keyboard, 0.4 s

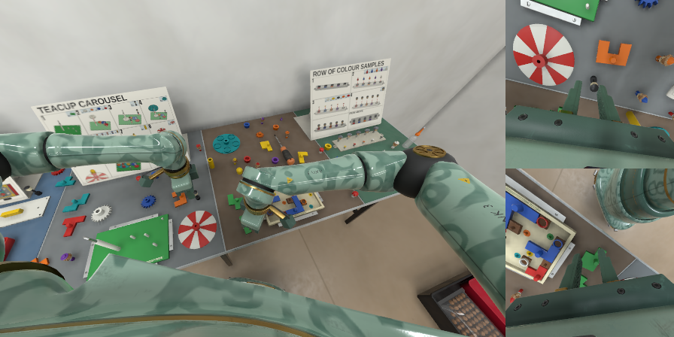R 15 509 180, 2 100 -1, -40 0 -92, 28. L -211 505 281, -2 100 -1, -36 1 93, 28. Base. Camera 583, 0 80 60, 100 0 0

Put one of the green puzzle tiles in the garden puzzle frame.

R> a33 f21 w13 q2 L> a105 r1 s25 q5
